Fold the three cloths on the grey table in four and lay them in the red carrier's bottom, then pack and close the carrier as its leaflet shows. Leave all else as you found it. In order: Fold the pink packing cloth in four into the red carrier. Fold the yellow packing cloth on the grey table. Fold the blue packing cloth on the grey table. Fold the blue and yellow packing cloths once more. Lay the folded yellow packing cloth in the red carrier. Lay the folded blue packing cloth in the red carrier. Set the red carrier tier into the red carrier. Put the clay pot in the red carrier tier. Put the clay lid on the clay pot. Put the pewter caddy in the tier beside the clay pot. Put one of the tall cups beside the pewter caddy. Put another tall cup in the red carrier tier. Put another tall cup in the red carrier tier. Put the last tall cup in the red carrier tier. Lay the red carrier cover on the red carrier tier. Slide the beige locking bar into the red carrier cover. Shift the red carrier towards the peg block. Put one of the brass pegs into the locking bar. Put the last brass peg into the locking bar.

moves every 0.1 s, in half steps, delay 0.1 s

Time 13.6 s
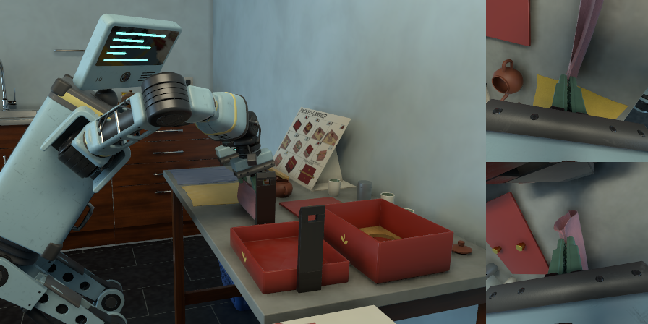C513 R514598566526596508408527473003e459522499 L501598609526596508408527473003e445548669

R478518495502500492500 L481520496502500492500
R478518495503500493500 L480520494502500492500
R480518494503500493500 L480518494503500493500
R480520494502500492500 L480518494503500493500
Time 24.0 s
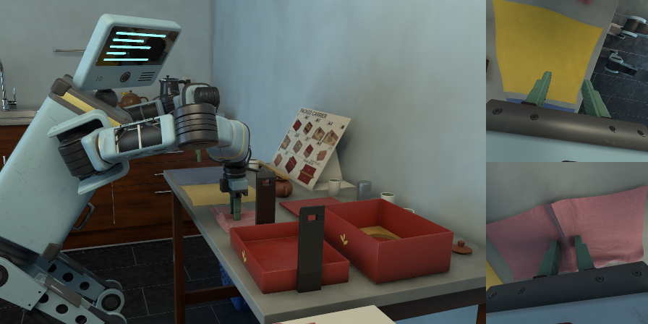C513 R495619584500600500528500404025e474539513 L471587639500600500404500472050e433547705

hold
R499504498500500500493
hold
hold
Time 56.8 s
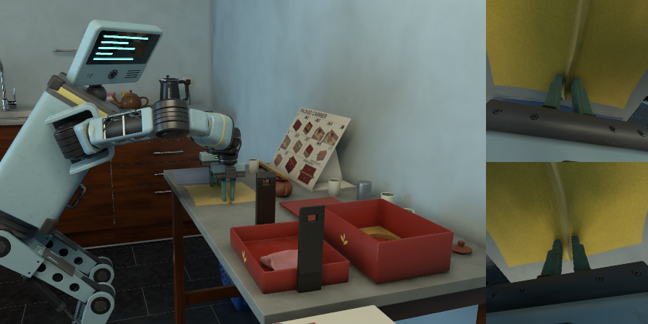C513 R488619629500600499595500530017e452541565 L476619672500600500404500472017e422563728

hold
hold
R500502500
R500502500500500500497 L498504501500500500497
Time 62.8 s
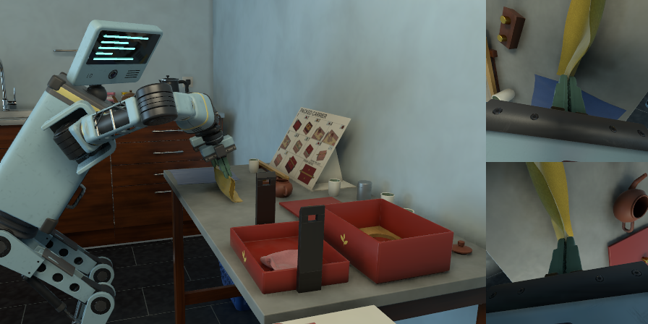C513 R489600631535593510589464527002e444530555 L476600673534593510410536474002e420549735

R478520495504500491500e495514482 L480520494504500491500
R478520495504500491500 L480520494504498491500
R479520492504500491500 L479520492502498489500
R477518493502500489500 L479518492502500489500
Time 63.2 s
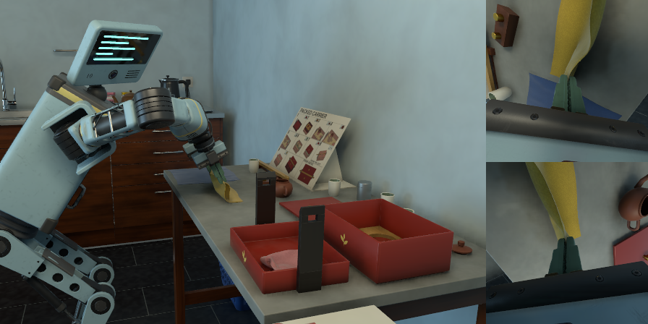C513 R484604630541590512587457526002e443533551 L472604671541590513414543474002e420550736

R478518495502500489500 L478518495502502489500
R478518495504500491500 L478518495504500491500
R480520494504500491500 L480518494504500491500
R479518492504500491500 L479518492504500491500e502496492
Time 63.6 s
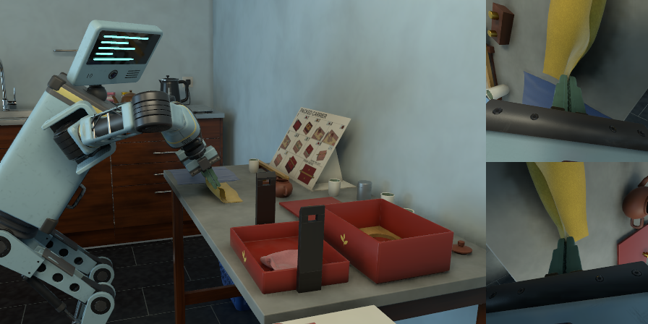C513 R479608629548587514583450525002e442535548 L467608670548587514417550475002e420551736

R477518493502500489500 L479518492504500491500e502496492
R477518493502500489500 L479518492504500491500e503508493
R477520493504500491500 L477520493504500491500e504510491
R477520493502500492500 L477520493504500491500
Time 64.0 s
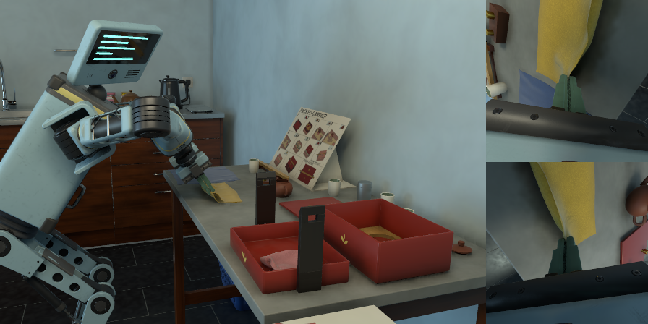C513 R474612627555582515579443524002e442538546 L462612669554583516421556476002e420552735

R480518494502500492500 L480516494502500492500
R482516495501500494500 L482514495501500494500
R488510496502500496500 L488512496501500494500
R494504499
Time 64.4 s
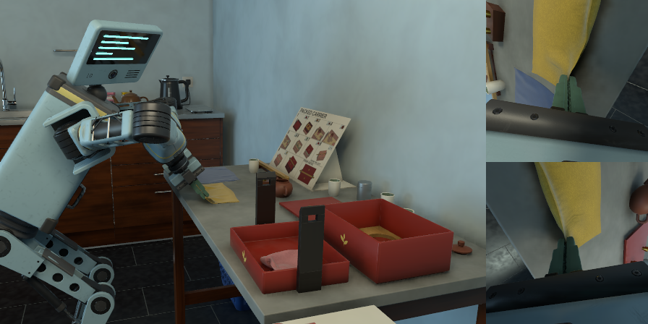C513 R470615626559579517576439523002e442541545 L458615667558579517424561477002e421554733

R497502499 L497502499
hold
hold
R500500500499500498510 L500500500500500500510
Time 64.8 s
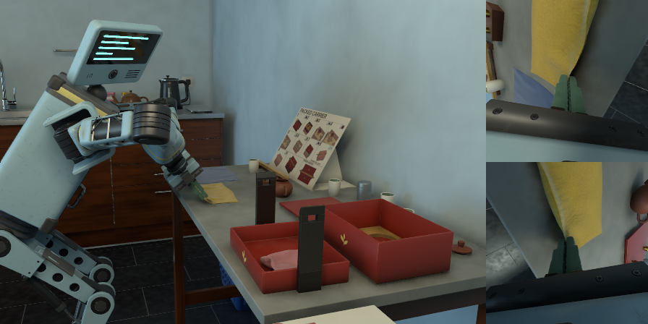C513 R470616626559579517576439523002e442542545 L457616667559579518425562477002e421554732

R501500502499500498505 L501500502500500500505
R501500502500500500504 L501500502500500500506
hold
R500500500500500500506 L500500500500500500507
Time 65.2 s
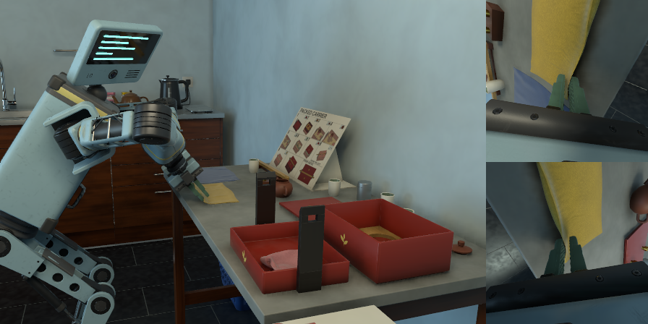C513 R470616626559579517575438523010e443542545 L457616667559579518425562477009e421554733

hold
R500500500500500500504 L500500500500500500504
hold
hold
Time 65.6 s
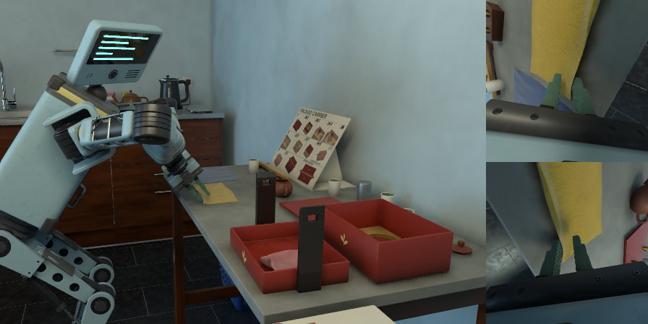C513 R470616626559579517575438523021e443542545 L457616667559579518425562477020e421554733

hold
R496494498499500503500 L496494498
R491490496 L491488496499500503500
R486482497499500506500 L486482497498500508500
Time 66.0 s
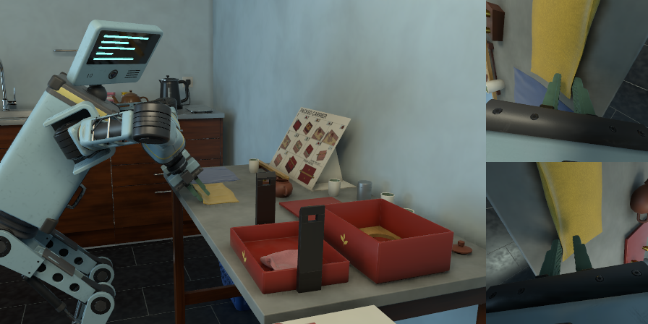C513 R469615625558579517576439523021e442541545 L457615667559579518424561477020e421554733

R486478497498500511500 L486478497498500511500
R491472496495500515500e487478491 L491472496495500515500
R496472498494500520500e489476498 L496470498494500520500
R502470499492500524500e492474503 L503470501493500526500
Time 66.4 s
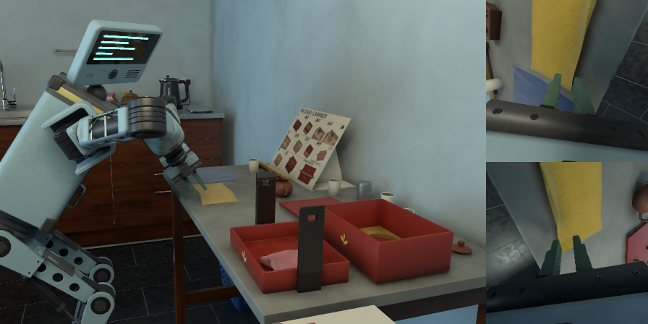C513 R467609625549586514582449525021e439536544 L454609666549586515418551476020e420551734

R508470502491500527503 L508470502492500529503
R517472501490500530500 L517472504490500530500
R528474499491500531504 L525476503490500530504
R538480500493500530500 L535480504490500530500
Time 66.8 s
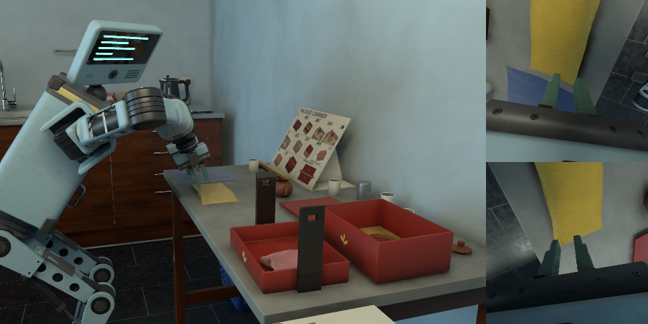C513 R469604625532594509590467527028e439532545 L457604667532594510409533473027e420550736

R547482499492500529504 L543482501492500529504
R550484497490500530500 L549484502491500527500
R550486497489500528503 L547486503491500527500
R541490498492500521500 L541488505493500523500
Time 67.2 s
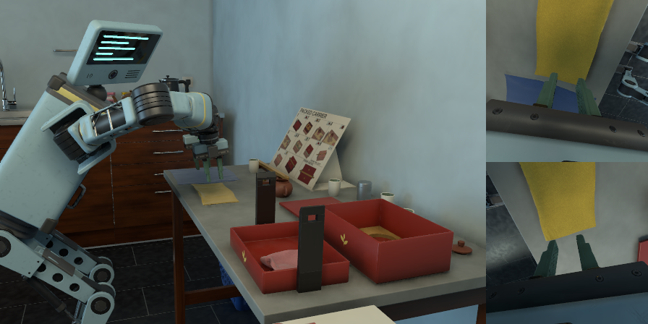C513 R479600624510599502595490529035e442530552 L466600667510599503405511472031e421552732

R529492498495500515500 L530492502495500515500
R515494498498500508500 L514494500497500507500
L503498501499498503503
hold
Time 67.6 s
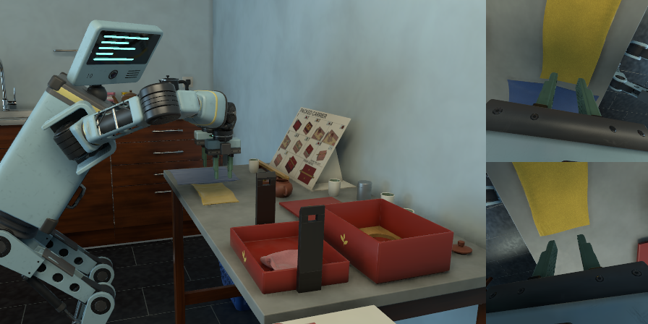C513 R485598624500600500596500529035e446530558 L472598668500600500404500472031e422553727

hold
hold
hold
hold
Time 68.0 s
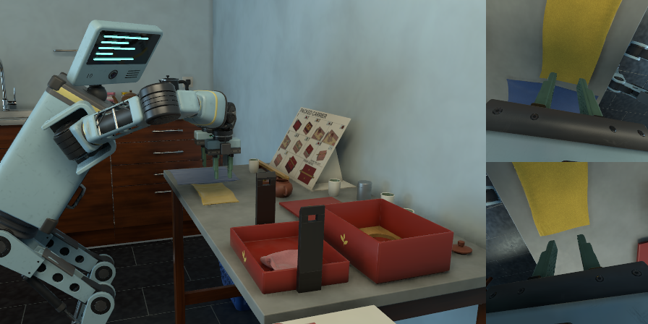C513 R484598624500600500596500529035e446530558 L471598668500600500404500471034e422553726

B500503500
B500508500
B500513500
B500517500
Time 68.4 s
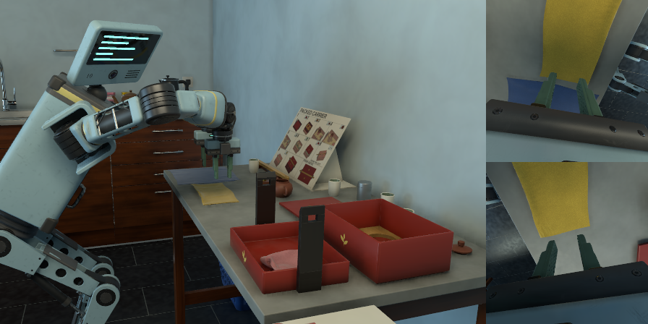C513 R484598626500600500596500529035e445530559 L471598669500600500404500471034e422553728

B500521500
B500524500
B500527500
B500530500
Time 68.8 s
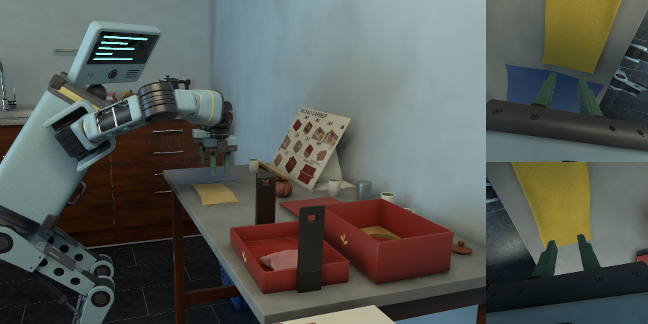C513 R481598635500600500596500529035e443530568 L468598679500600500404500471034e419553736

B500533500
B500535500
B500536499
B500537499
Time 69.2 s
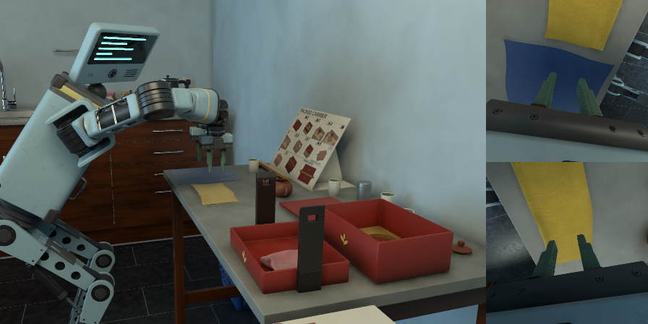C513 R477598649500600500596500529035e439530581 L464598693500600500404500471034e415553749

B500538500
B500539500
B500538500
B500537500
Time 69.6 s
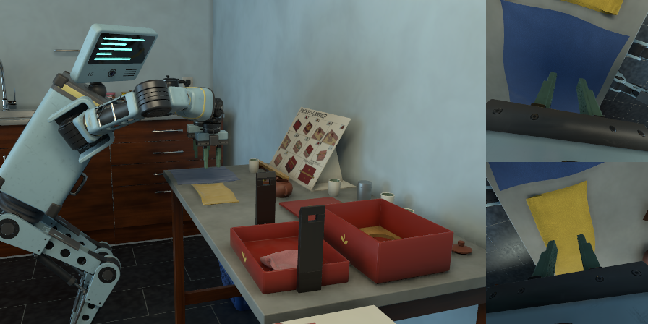C513 R472598665500600499596500529035e434530597 L460598708500600500404500471034e411553765

B500535500
B500534500
B500532500
B500529500
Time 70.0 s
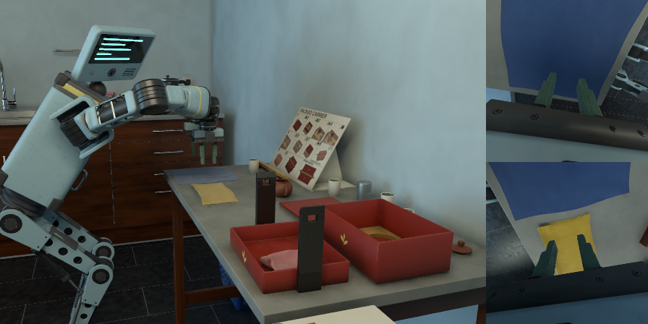C513 R468598680500600499596500529035e430530612 L455598723500600500404500471034e406553780

B500525500
L502500499 B500522500
B500519500
B500515500
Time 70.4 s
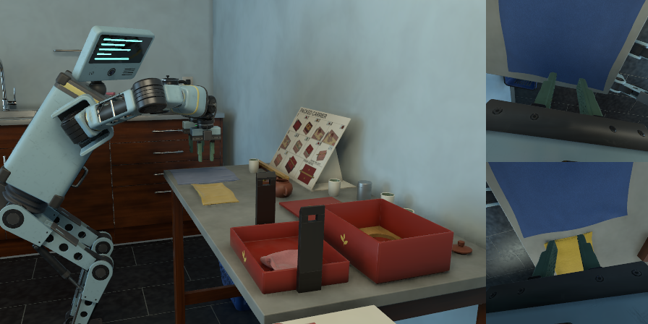C513 R465598690500600499596500529035e427530623 L452598733500600500404500471034e403553791

B500511500
B500506500
hold
hold
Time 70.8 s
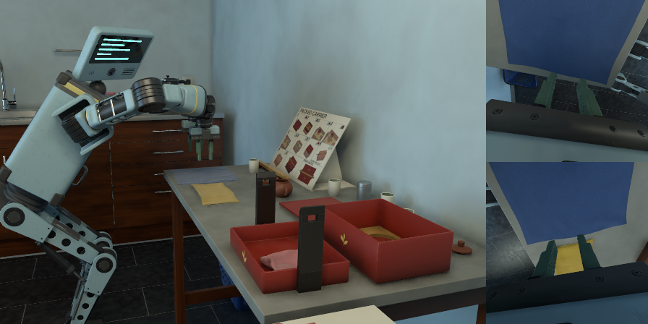C513 R464598694500600499596500529035e425530627 L451598737500600500404500471034e402553796

hold
hold
hold
R504512502 L503512501
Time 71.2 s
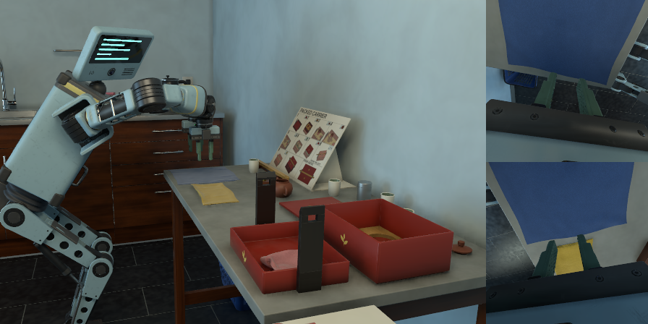C513 R464598694500600499596500529035e425530627 L451598737500600500404500471034e402553796

R507526503 L507526503
R510542505 L510544505
R511552507 L510552505
R509554506 L509554504
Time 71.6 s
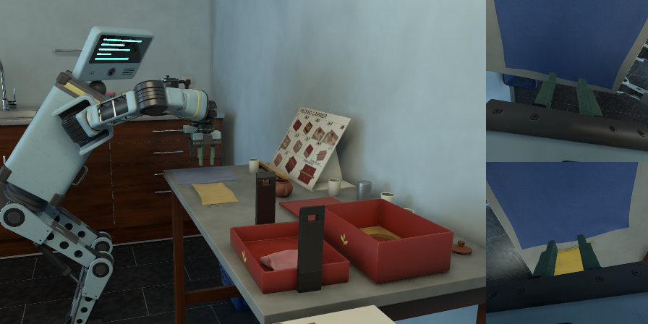C513 R466605694500600500596500529035e427532629 L453605738500600500404500471034e402556796

R507550503 L507550503
R504542502 L503542501
R501534502 L500534500
R500526500 L500528500
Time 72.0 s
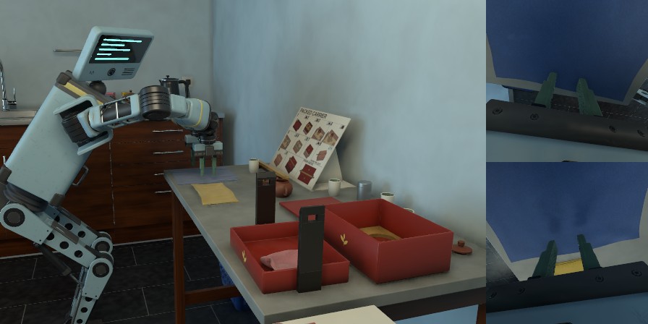C513 R467615695500600499596500529035e429536631 L454615738500600500404500471034e402562796

R500522500500498500500 L500522500
R500516500 L500514500
R500510500 L500510500
Le500494500
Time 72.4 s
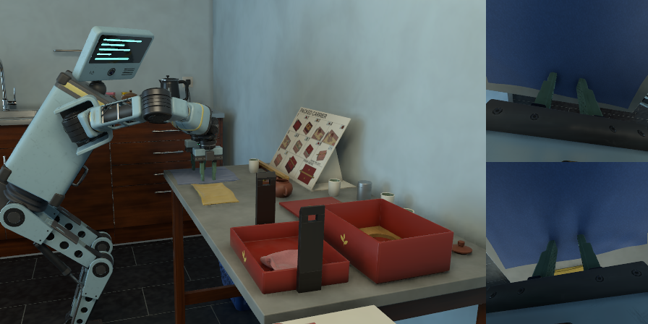C513 R467619695500600499596500530035e430538632 L454619738500600500404500471034e402564796

R500502500
hold
hold
R500502500500500500493 L500504500500498500493
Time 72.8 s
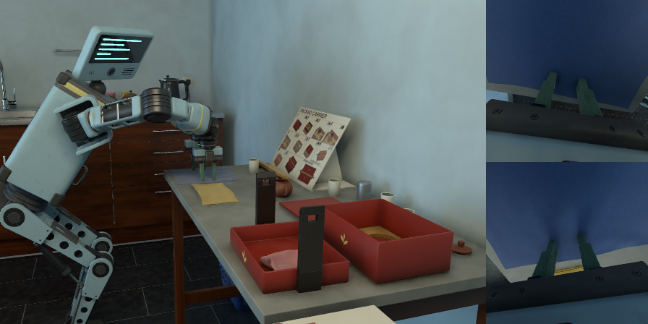C513 R467619695500600499596500530035e430538632 L454619738500600500404500471034e402563796

hold
L500504500500500500493
hold
R500502500500500500494 L501504502500500500494
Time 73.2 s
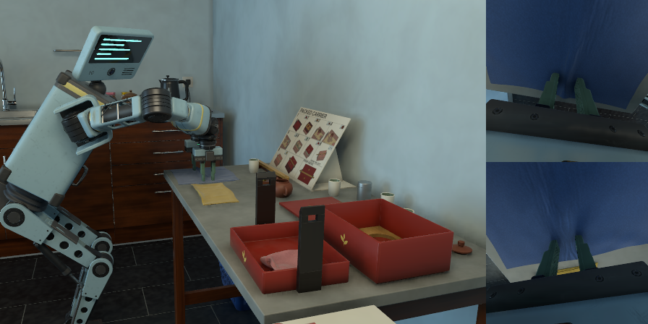C513 R467619695500600499595500530028e430538632 L454619738500600500404500471027e402564796

hold
hold
L500504500
R502502499500500500495 L500504500501500502494
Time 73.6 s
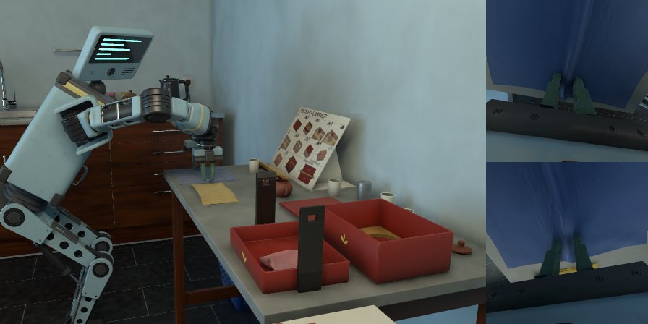C513 R467619695500600499595500530022e430538632 L454619738500600500404500471022e402564796

hold
hold
hold
R500502500500500500494 L500504500500500500495
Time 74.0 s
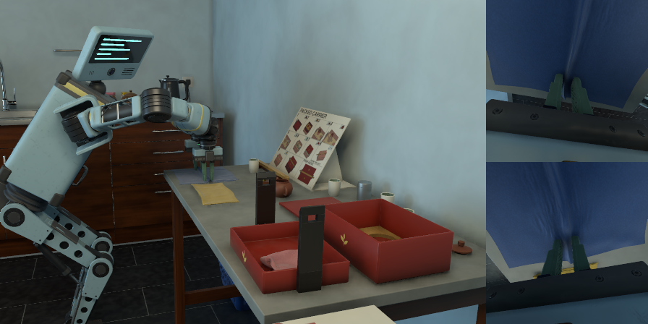C513 R467619695500600499595500530017e430538632 L454619738500600501404500471016e402564795

hold
hold
hold
R502502499500500500497 L501504502500500500496
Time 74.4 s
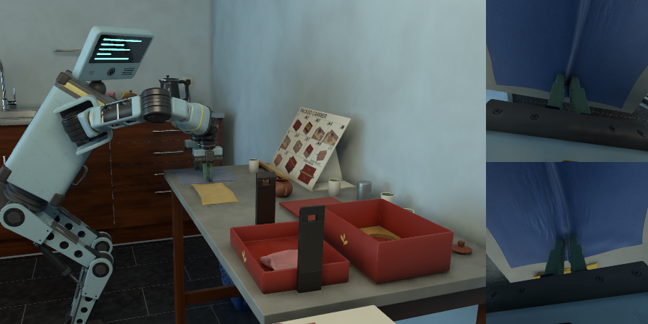C513 R467619695500600500595500530011e430538632 L454619738500600501404500470011e402563795

R502502499500500500497
L500504500500500500504
hold
R500502500500500500495 L501504502500500500495
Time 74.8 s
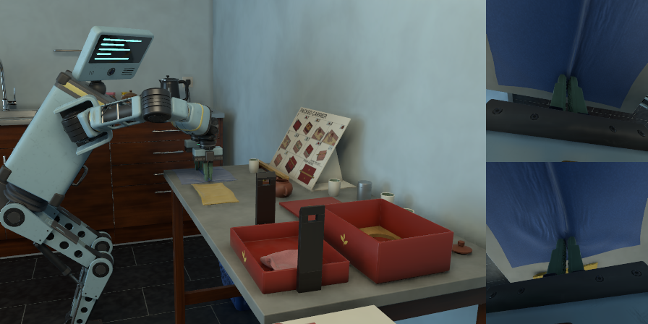C513 R467619695500600500595500530006e430538632 L454619738500600500404500470006e402564795

hold
hold
hold
hold
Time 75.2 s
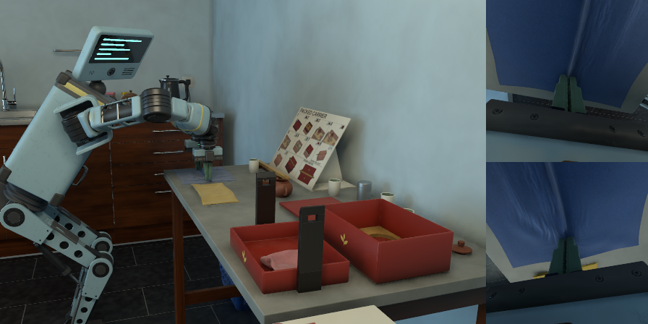C513 R467619695500600500595500530002e430538632 L454619738500600500404501471002e402564796

hold
R503494501 L501496502
R503486501 L501488502
R504472502 L503474501
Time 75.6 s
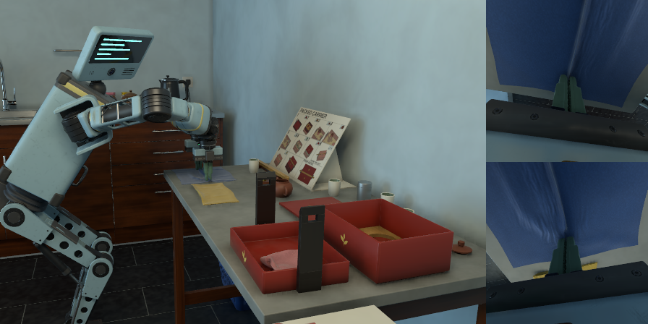C513 R467619695500600500595500530002e430538632 L454619738500600500404500471002e402563796

R506464501499500498500 L506464501
R508462502501500497500 L508460502502500499500
R511462502501500494500 L509464504502500496500
R514464503501500494500 L512464504501500494500
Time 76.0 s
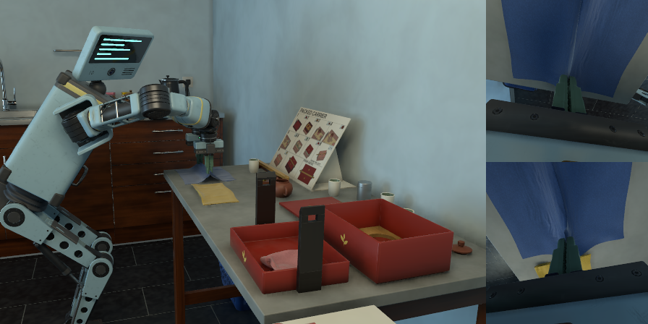C513 R468611696502600500595499530002e429535632 L456611738501600501404501471002e402560795

R515466505501500494500 L513466506501500494500
R515466505502500492500 L516466506502500492500
R515466505502500492500e495492496 L518466505504500491500
R517464504502500492500 L518464505504500491500
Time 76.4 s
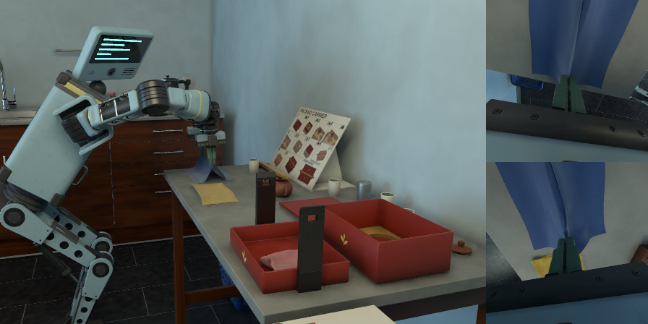C513 R471604697507600501595493530002e428532631 L459604740506600502405507471002e402556795

R519464504502500492500 L518464505502500492500
R518464505504500491500 L518464505502500492500
R518464505504500491500 L518464505503500493500e497472492
R517464504502500492500 L518464505505500492500
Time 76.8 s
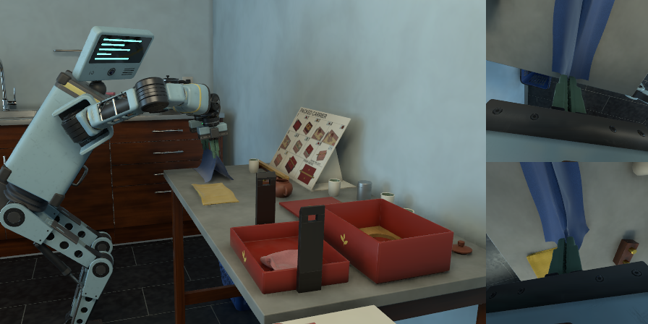C513 R475596698513599503595487530002e427530631 L462596741512599504405513471002e402552794

R517466504502500492500 L515466505504500491500
R513472506 L512472504
R509478504501500494500 L509478504501500494500
R506490501 L506490501
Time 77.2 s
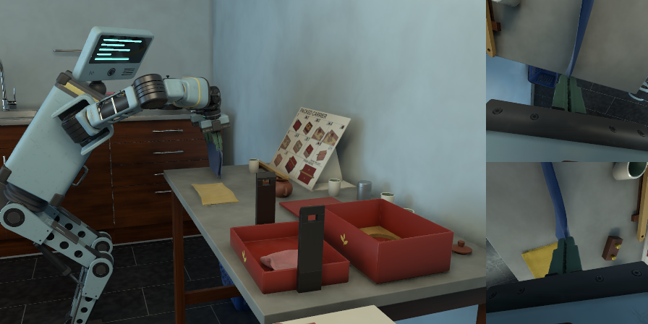C513 R478589699518598505594482529002e426527632 L465589742517598506406518471002e402547792

R502498499
hold
L500500500
hold
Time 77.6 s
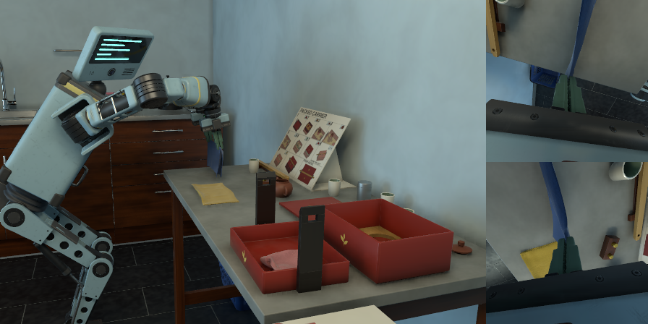C513 R479588699519598505594481529002e425527631 L466588742518598506406519471002e401546792

hold
R497502499 L497504499
R492508498501500497500 L492508498501500497500
R486514497501500494500 L486514497501500494500
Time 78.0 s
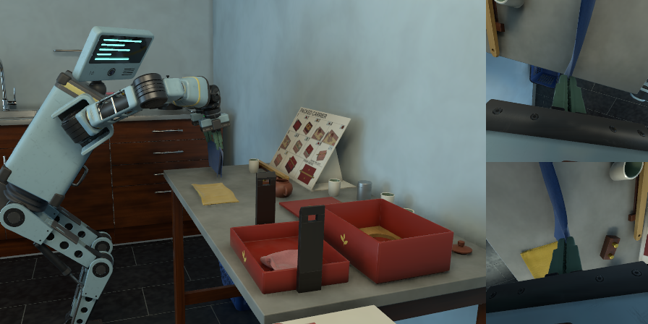C513 R478589699519598505594480529002e425527631 L466589742518598506406519471002e401546792

R482518495503500493500 L481518496503500493500
R477520493505500492500 L478520495503500493500
R476522492504500491500 L477522493504500491500
R479522492502500492500 L480522494504500491500
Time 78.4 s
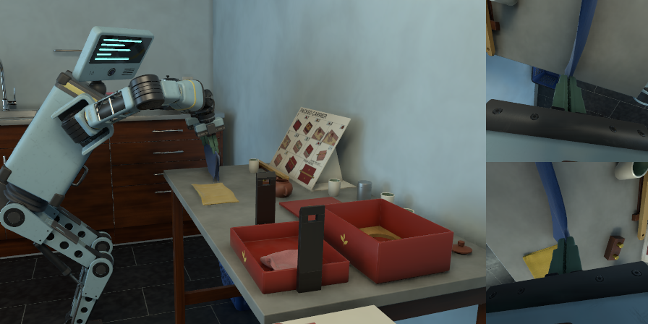C513 R474593697524597507592475529002e424527627 L461593740524597507407525472002e401548797

R481520496502500492500 L482520495502500492500
R482520495502500492500 L482520495502500492500
R481520496504500491500 L480522494502500492500
R480520494504500491500 L480522494504500491500e498498508
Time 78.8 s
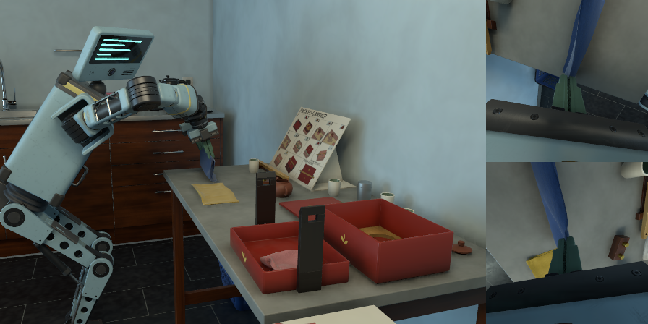C513 R470597696531595509591468528002e422528622 L457597739530595509409532472002e401549800

R480520494504500491500 L480520494504500491500
R480520494502500492500 L480518494504500491500
R480520494504500491500 L480520494504500491500
R478520495502500489500 L480520494504500491500
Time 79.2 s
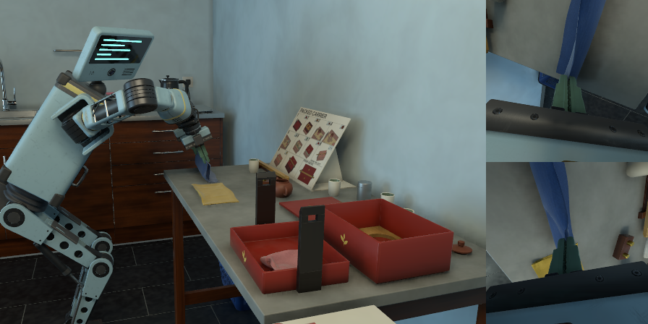C513 R466601695537592511588461527002e420530619 L453602738537592512412539473002e400550802

R477518493502500489500 L479520492504500491500
R478518495504500491500 L479518492502500489500
R480518494504500491500 L478518495502500489500
R479518492502500489500e497520483 L478518495504500491500
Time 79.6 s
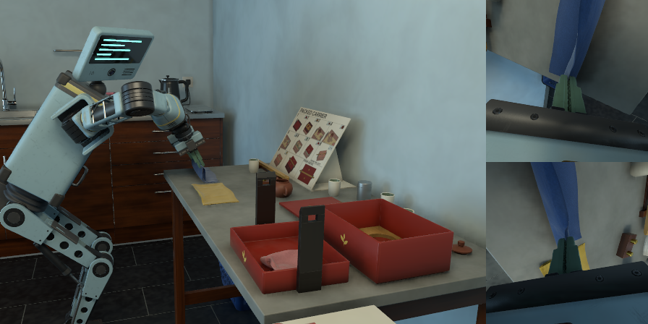C513 R461606694544589513585454526002e419532615 L448606736544589513415546474002e400551802

R477518493502500489500 L480518494504500491500
R478518495504500491500 L479518492504500491500
R480518494504500491500 L477518493504500491500
R479520492504500491500 L477518493504500491500
